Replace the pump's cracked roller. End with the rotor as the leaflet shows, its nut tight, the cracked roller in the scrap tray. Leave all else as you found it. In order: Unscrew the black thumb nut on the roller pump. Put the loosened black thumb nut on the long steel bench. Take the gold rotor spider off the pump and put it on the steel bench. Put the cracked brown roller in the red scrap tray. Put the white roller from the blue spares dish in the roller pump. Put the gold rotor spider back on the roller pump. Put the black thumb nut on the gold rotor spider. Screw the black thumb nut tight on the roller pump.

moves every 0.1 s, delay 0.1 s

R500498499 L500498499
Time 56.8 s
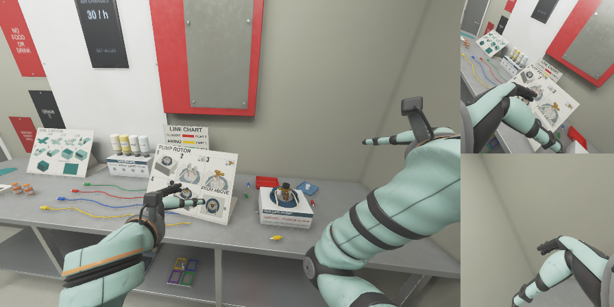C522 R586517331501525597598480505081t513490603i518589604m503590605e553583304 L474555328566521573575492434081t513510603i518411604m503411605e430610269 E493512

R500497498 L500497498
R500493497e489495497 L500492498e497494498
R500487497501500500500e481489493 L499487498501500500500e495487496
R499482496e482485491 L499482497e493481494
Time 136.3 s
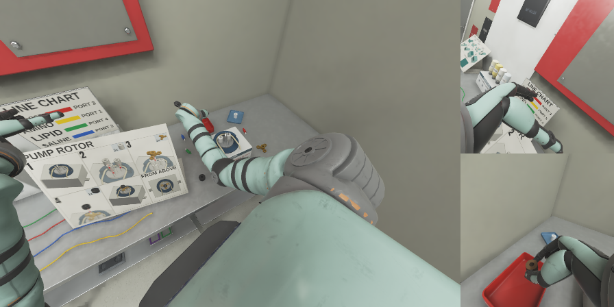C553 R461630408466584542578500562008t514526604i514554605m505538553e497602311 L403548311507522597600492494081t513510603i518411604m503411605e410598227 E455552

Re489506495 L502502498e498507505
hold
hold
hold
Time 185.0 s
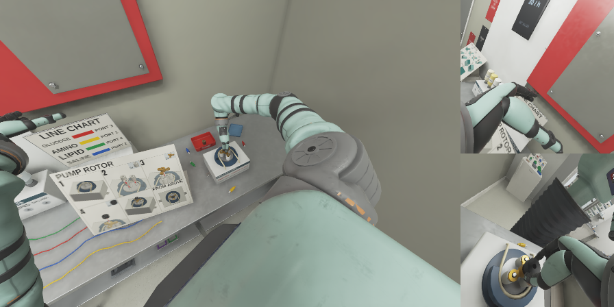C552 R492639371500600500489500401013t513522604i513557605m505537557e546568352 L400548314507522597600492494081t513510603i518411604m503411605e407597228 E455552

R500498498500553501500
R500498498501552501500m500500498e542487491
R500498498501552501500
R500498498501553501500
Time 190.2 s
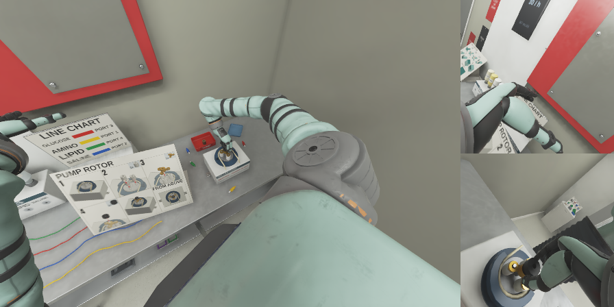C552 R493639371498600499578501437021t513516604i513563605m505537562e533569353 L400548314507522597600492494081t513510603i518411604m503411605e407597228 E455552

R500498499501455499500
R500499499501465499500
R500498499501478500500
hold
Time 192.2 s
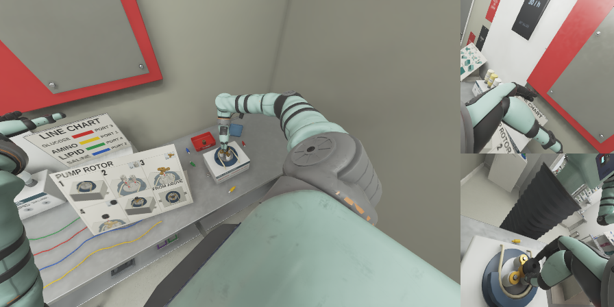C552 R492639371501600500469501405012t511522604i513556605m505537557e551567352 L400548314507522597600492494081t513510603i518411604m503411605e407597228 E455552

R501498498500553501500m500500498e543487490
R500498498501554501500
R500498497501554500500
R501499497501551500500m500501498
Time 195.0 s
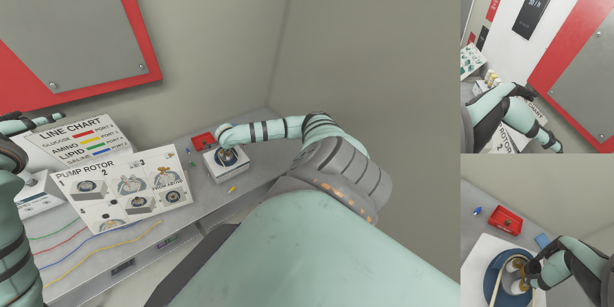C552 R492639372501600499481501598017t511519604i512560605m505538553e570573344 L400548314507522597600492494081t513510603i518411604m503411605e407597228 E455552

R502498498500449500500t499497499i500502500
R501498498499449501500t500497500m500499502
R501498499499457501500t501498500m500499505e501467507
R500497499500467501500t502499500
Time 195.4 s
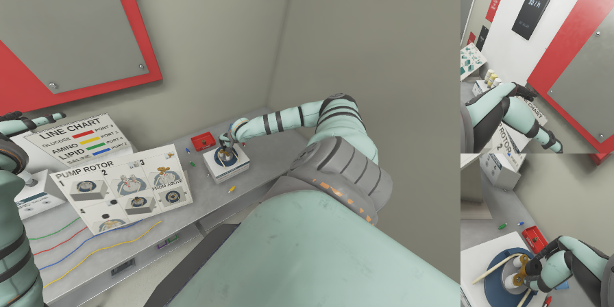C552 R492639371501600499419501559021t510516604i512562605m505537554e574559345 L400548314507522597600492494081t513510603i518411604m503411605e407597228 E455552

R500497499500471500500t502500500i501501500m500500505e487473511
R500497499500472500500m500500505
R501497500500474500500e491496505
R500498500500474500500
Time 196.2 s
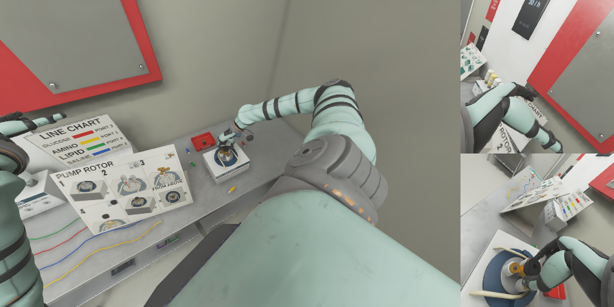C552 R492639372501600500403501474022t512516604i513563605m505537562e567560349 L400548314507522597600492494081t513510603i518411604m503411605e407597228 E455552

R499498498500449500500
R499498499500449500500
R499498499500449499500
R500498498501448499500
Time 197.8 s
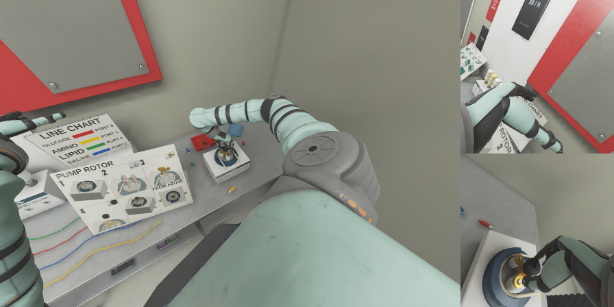C552 R492639372499600500600501498022t512516604i513563605m505537562e535570353 L400548314507521597600492494081t513510603i518411604m503411605e407597228 E455552

hold
hold
R500498498500503500500t500504500i500496500
R500498498500506500500
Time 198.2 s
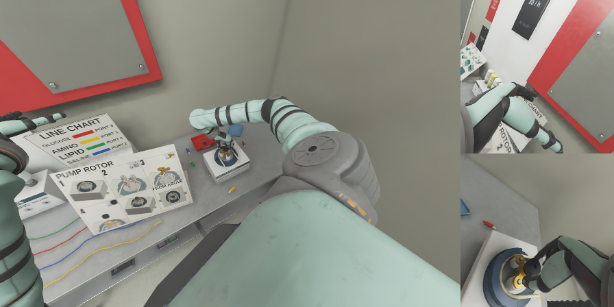C552 R492639372500600500600500497021t512516604i513563605m505537562e534570353 L400548314507522597600492494081t513510603i518411604m503411605e407597228 E455552

R500498498500513500500i500496500
R500499498500522500500t500503500i500496500
R500498499500534500500t500503500i500496500
R500498499500544500500i500501500
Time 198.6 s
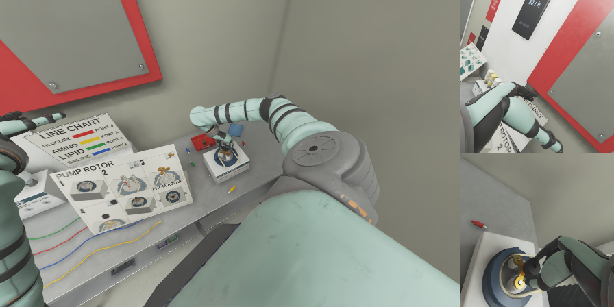C552 R492639372500600500596500471015t513520604i513559605m505537562e532569353 L400548314507522597600492494081t513510603i518411604m503411605e407597228 E455552

R500498499500549500500t501499501i500499500
R500498498500552500500t501506499i500491498m500500499
R501498498501553500500t502514496i502483495m500500497
R501498499501553500500t503520494i503480493
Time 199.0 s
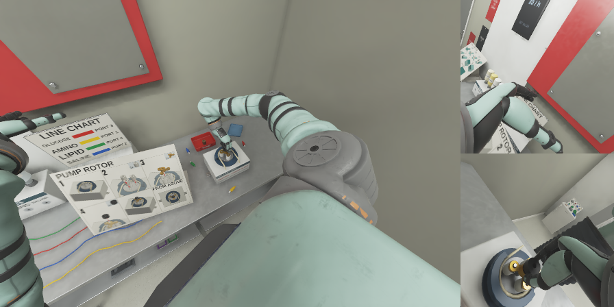C552 R492639371500600500548500412015t512520604i513557605m505537561e535568354 L400548314507522597600492494081t513510603i518411604m503411605e408597228 E455552

R501498499500553501500m500500497
R501498499500553501500t504520494i502481494m500500497
R501498498500553501500i501482494
R501498498500553501500m500500497
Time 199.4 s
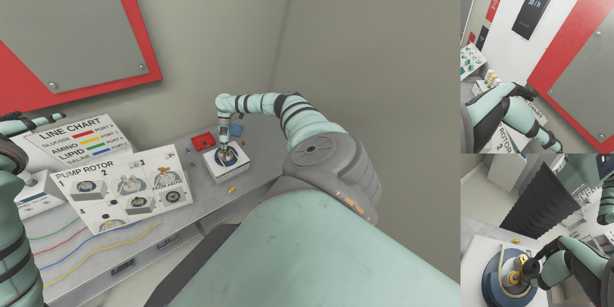C552 R492639371501600501469501405013t511521604i514556605m505537558e551567352 L400548314507522597600492494081t513510603i518411604m503411605e407597228 E455552

R501498498500553501500e540487492
R501498498501553501500
R501498497501553500500m500500498
R501498497501551500500
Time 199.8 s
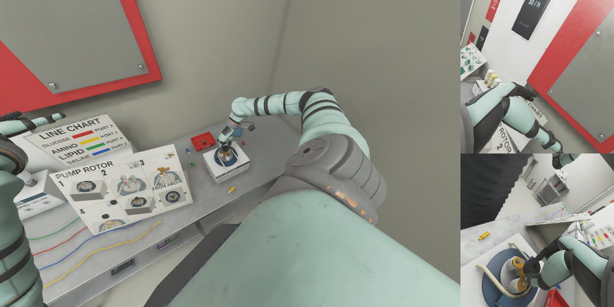C552 R492639372502600500409502458013t511521604i512556605m505537555e566559349 L400548314507522597600492494081t513510603i518411604m503411605e407597228 E455552

R501498497501541501500
R500498497501530501500t505520494m500501499
R500498497500525501500
R500498495500523501500
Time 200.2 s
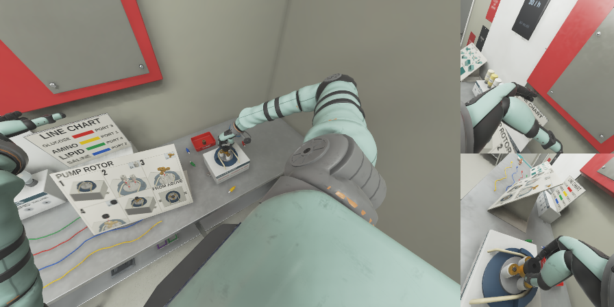C552 R492639372502600500401502516013t512521604i512556605m506537553e569550349 L400548314507522597600492494081t513510603i518411604m503411605e407597228 E455552

R499499495500527500500e514518491
R499499495500535500500e518534486
R500498497501540500500e511538487
R500498497502546500500
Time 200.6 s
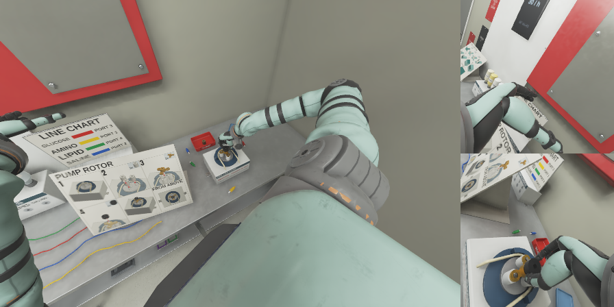C552 R492639371501600498419502559013t511522604i512556605m506538553e574561344 L400548314507522597600492494081t513510603i518411604m503411605e407597227 E455552

R499498497502551500500
R498498497501554500500
R498498498501552499500
R498498498501544499500e469533499
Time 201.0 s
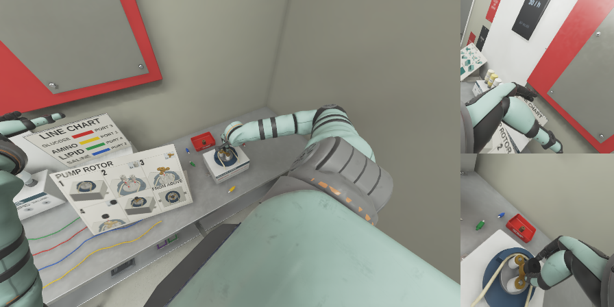C552 R492639372499600498484502599013t511522604i512557605m506538553e567578342 L399548314507522597600492494081t513510603i518411604m503411605e407597228 E455552

R498498498501534499500
R498498498501519498500
hold
hold
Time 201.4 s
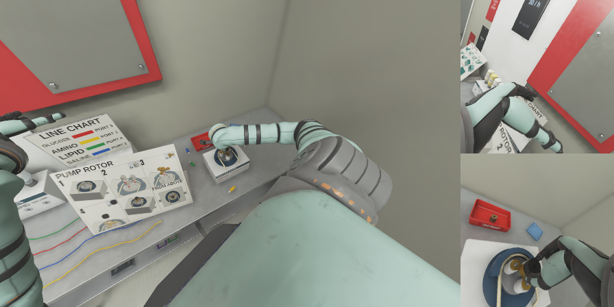C552 R492639372500600499525501597013t511522604i512557605m506538553e560585342 L399548314507522597600492494081t513510603i518411604m503411605e407597228 E455552

hold
R500498499500500500500
hold
hold
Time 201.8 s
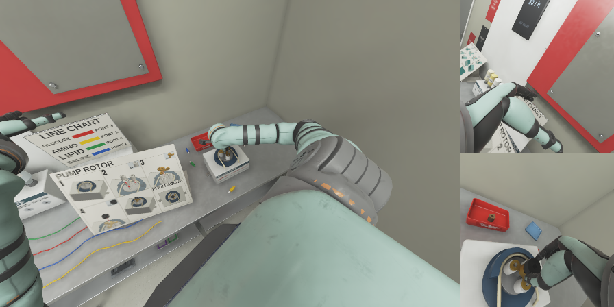C552 R492639372500600499526501597013t511522604i512556605m506538553e560585342 L399548314507522597600492494081t513510603i518411604m503411605e407597228 E455552

hold
R498498498500493500500t504512497i502489497
R498498498500485500500t500502500i500498500
R498498498500474499500t500499500i500501500
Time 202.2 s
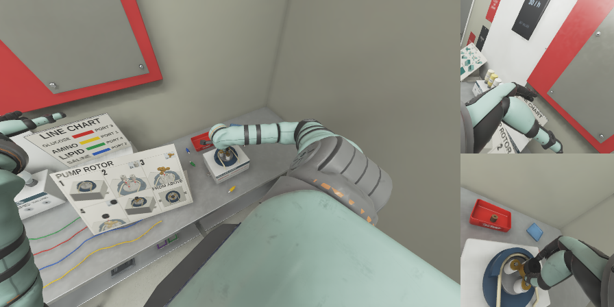C552 R492639372500600499516501599014t511521604i512557605m506538553e562583342 L399548314507522597600492494081t513510603i518411604m503411605e407597228 E455552

R498498498500464499500t500499500i500501500
R499498498500457500500t500498500i500501500
R500498499500451501500t500498500i500501500e525462502
R501498498500448501500t500496500i500503500
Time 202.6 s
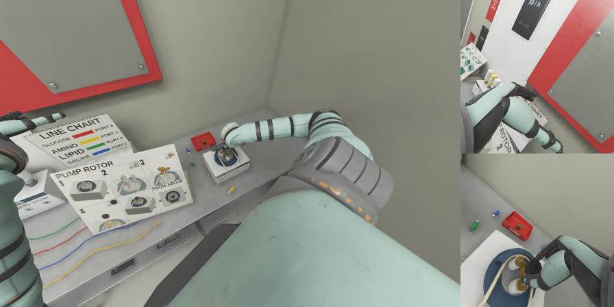C552 R492640372501600499454501589018t511518604i512560605m506538553e573570343 L399548314507522597600492494081t513510603i518411604m503411605e407597228 E455552

R501497498500450500500i500502500m500500501
R501497498500458501500t501498500m500499504
R500497499499466501500i501501500m500498506e492472510
R500498499499470500500m500499506
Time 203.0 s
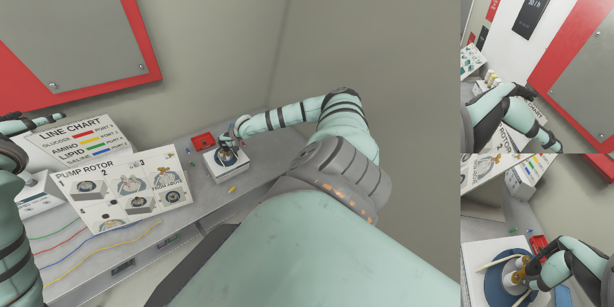C552 R492639371501600500410501543021t512516604i512562605m506537557e573557346 L399548314507522597600492494081t513510603i518411604m503411605e407597228 E455552

R501498500500471500500m500500505
R500497500500472500500
R500497499500473500500m500500502e499514499
R500498498500473501500
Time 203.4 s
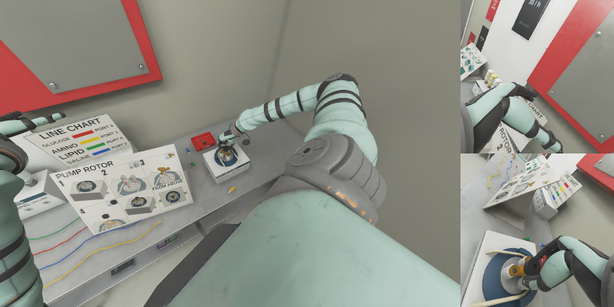C552 R492639372502600501400502502021t512516604i513562605m506536561e570555348 L400548314507522597600492494081t513510603i518411604m503411605e407597228 E455552

R501498497499466501500
R499498497499456500500
R498498498500450500500
R498498499500448500500
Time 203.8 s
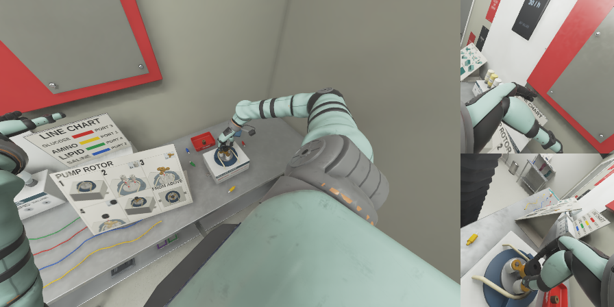C552 R492639372500600501418500443021t512516604i513563605m506536562e563565349 L399547314507522597600492494081t513510603i518411604m503411605e406597228 E455552

R499499499500448499500
R500499498501449499500e457506510
R500498498501449499500
R501497498501449498500
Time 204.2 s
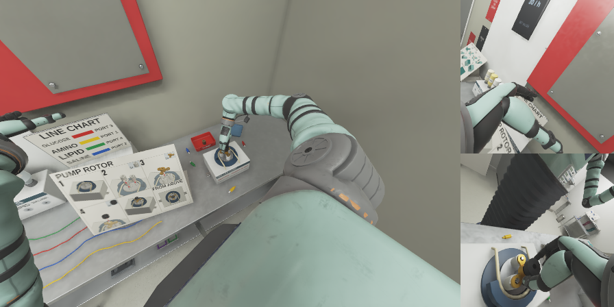C552 R492639371498600500482500402021t512516604i513563605m506536562e546569352 L400548314507522597600492494081t513510603i518411604m503411605e407597228 E455552

R501498498501449498500
R500498499501448499500
R500498499501448499500
R500498499502449498500e482497501
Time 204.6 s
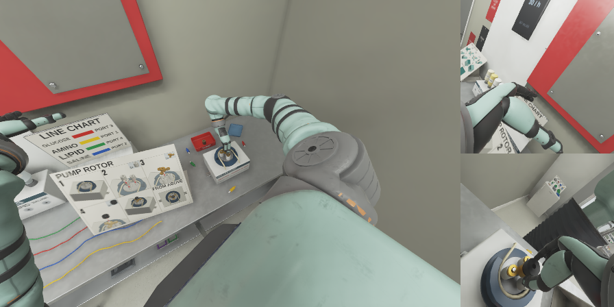C552 R492639371498600499557500418021t512516604i513563605m506536562e534570353 L400548314507522597600492494081t513510603i518411604m503411605e407597228 E455552

R500498499502449499500
R500498500501449499500
R501498499501455499500
R500498498501464500500
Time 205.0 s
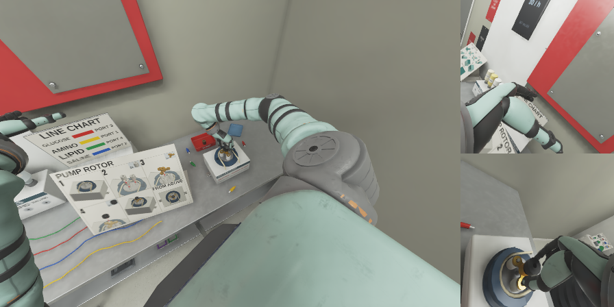C552 R493639371499600499598500478021t512516604i513563605m506536562e533570353 L400548314507522597600492494081t513510603i518411604m503411605e407597228 E455552

R500498499501478500500
hold
R500498499501499500500
hold
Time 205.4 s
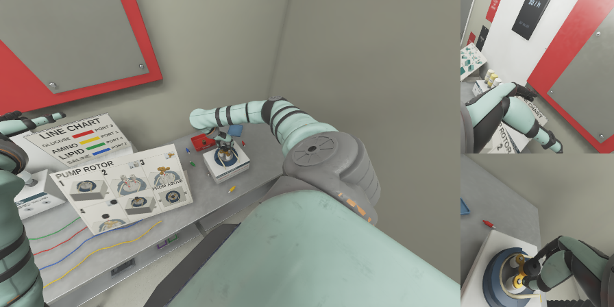C552 R492639372499600500600501498021t512516604i513563605m506536562e535571352 L400548314507522597600492494081t513510603i518411604m503411605e407597228 E455552

Rt501501500i500499500
R500499498500502500500t501505500i500495500
R500498498500504500500
R500498499500511500500t500505500i500495500
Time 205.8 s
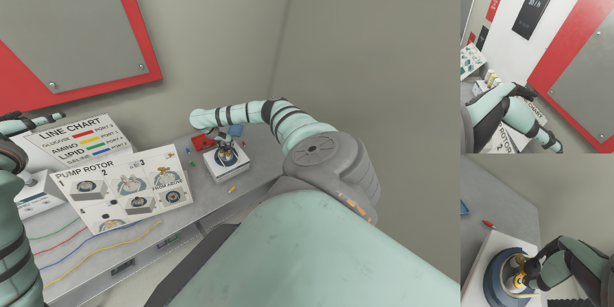C552 R492639371499600500600501495017t513519604i513560605m506536562e535571352 L400548314507522597600492494081t513510603i518411604m503411605e407597228 E455552

R500498499500519500500t500504500i499500500
R500498498500530500500t500503499i500495499
R500498498500541500500t501510498i501488497m500500498
R500498499500548500500t502517495i503480494m500500497
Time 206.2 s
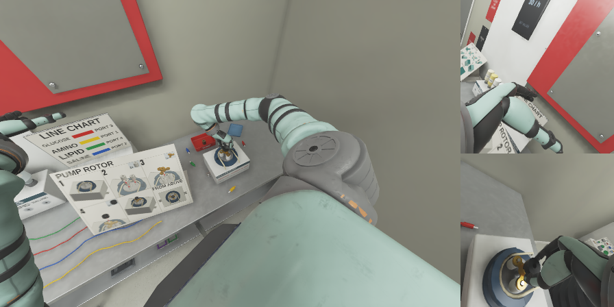C552 R492639371499600500588500452013t512521604i513558605m506536561e532569353 L400548314507522597600492494081t513510603i518411604m503411605e407597228 E455552

R500498499500552500500t503518494
R500498499500553500500t502519494i503479493m500500497
R501498499500553500500m500500497
R501498498500553500500
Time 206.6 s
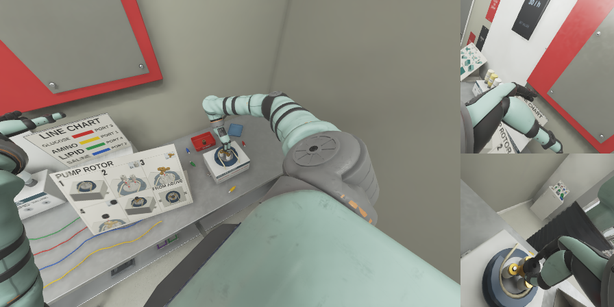C552 R492639371500600500526500403012t512522604i513557605m506536558e537568353 L400548314507522597600492494081t513510603i518411604m503411605e407597228 E455552

R500498498500553501500t503519494m500500497
R500498498501553501500
R501498498500553500500
R501498498500553501500i503482494m500501498
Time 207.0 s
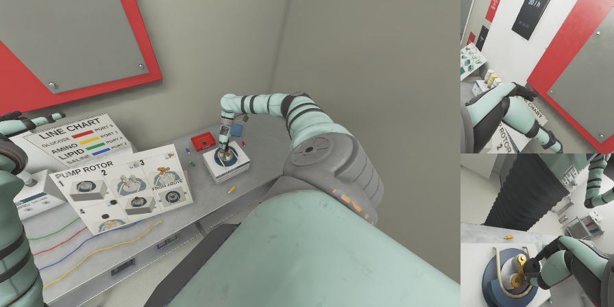C552 R492639372501600500447501415012t512522604i513556605m506536555e553567351 L400547314507522597600492494081t513510603i518411604m503411605e407597228 E455552

R500498498501553501500e539484491
R500498498501553501500t503518495
R501499497501553501500
R500498497501545501500t504519494m500501499
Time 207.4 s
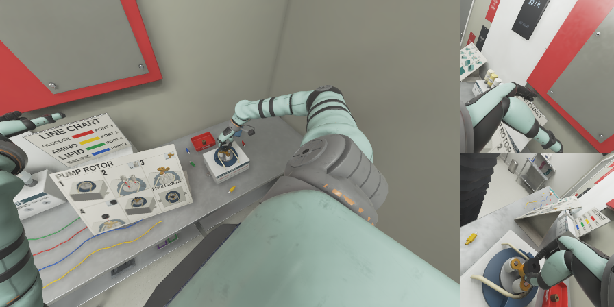C552 R492639372502600500402502481013t512522604i514556605m506537553e568558348 L399548314507522597600492494081t513510603i518411604m503411605e407597228 E455552

R500498497500533501500e502476502
R500499497500526501500
R500499496500524500500
R499499494500526500500e511514493
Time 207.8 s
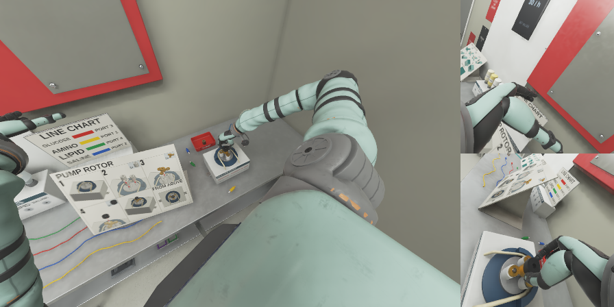C552 R492640372501600499403501526013t512522604i514556605m506538552e569550349 L399548314507522597600492494081t513510603i518411604m503411605e407597228 E455552

R499499495500532500500e519533486
R500498497501538500500
R499498497502544500500
R498498497502550500500
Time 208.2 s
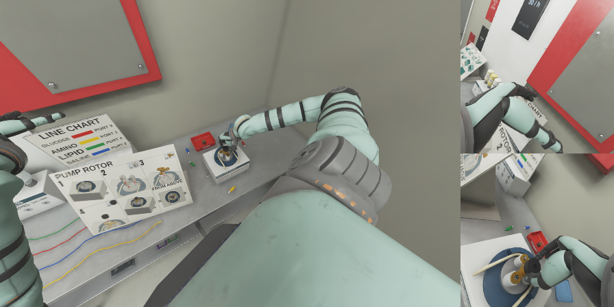C552 R492639372501600498433502574013t511522604i514557605m506538552e574563344 L399547314507522597600492494081t513510603i518411604m503411605e406597228 E455552

R499498497501553500500t506520494i502481494
R499498498501554500500
R498498498501547499500
R498498498501537498500t505519494i502482494e471527499
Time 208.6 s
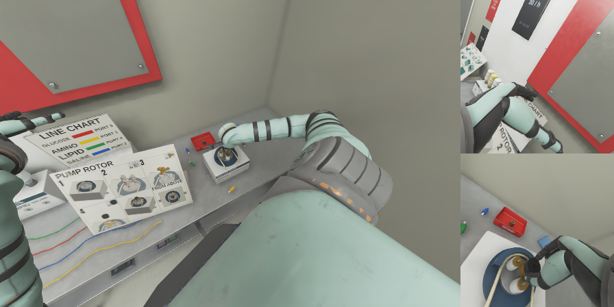C552 R492639372499600498504502600013t512522604i513557605m506538552e565580343 L399547314507522597600492494081t513510603i518411604m503411605e407597228 E455552

R498498498501523498500t505518495i502483495
R498498498501509499500t505516495i502484495
Rt505515496i502485496
Rt505514496i502486496
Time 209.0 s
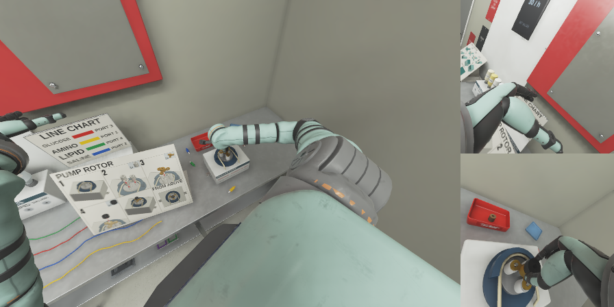C552 R492640372500600499526501597013t512522604i513557605m506538552e560584342 L399548314507522597600492494081t513510603i518411604m503411605e407597228 E455552

R500498499500500500500
hold
hold
hold
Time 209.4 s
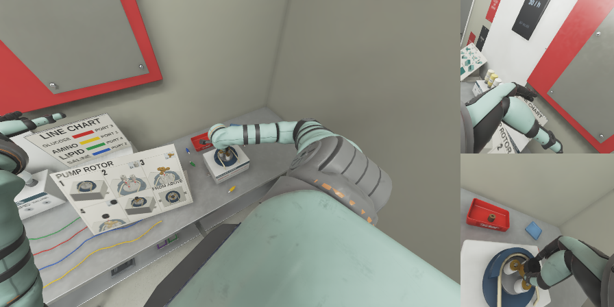C552 R493640372499600499526501597013t513522604i512557605m506538552e560584343 L399548314507522597600492494081t513510603i518411604m503411605e407597228 E455552

hold
R498498498500493499500t502507498i501493498
R498498498501484499500t500501500i500501500
R498498498501474500500t500499500
R498498498500465500500t500498500i500501500
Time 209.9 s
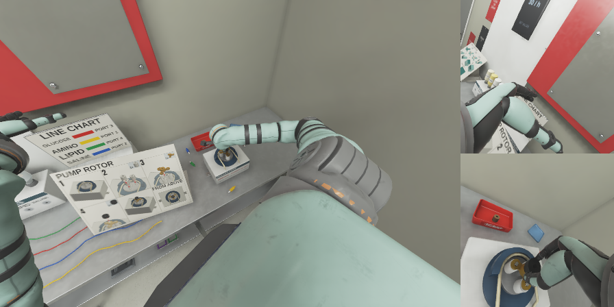C552 R492640372500600500510500599015t513521604i512558605m506538552e564580343 L399548314507522597600492494081t513510603i518411604m503411605e407597228 E455552

R500498498500457500500t500498500i500502500
R501498498500451500500t500497500
R502497498500448500500t499496500i500504500
R502498498499449500500t499496500i500503500
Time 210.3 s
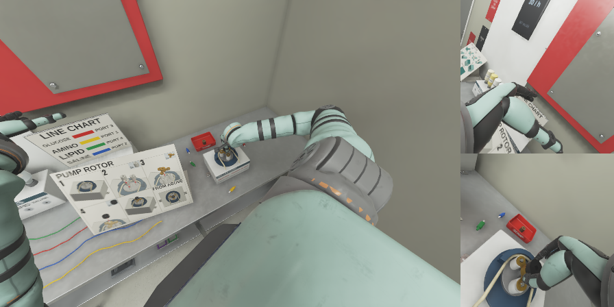C552 R492640371501600499446501584019t514518604i512560605m506538552e574566344 L400548314507522597600492494081t513510603i518411604m503411605e407597228 E455552

R500498499499457501500t499498500m500499504e500467508
R499497499500466501500m500499505e491469511
R500497498500471501500
R501497499500472500500i501500500m500500505
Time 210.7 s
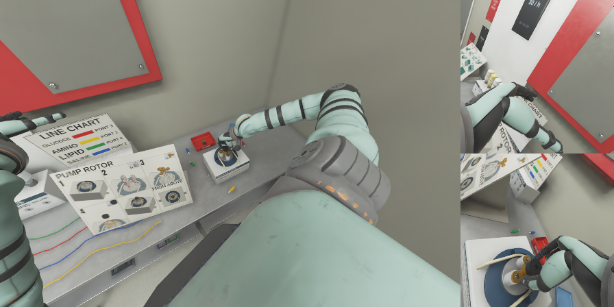C552 R492640371501600500408501539022t513515604i512563605m506537556e571553347 L399548314507522597600492494081t513510603i518411604m503411605e407597228 E455552

R501497500500473500500m500500505e491496505
R500497499500474500500
R500498497500474501500e500520498
R500499498500469501500
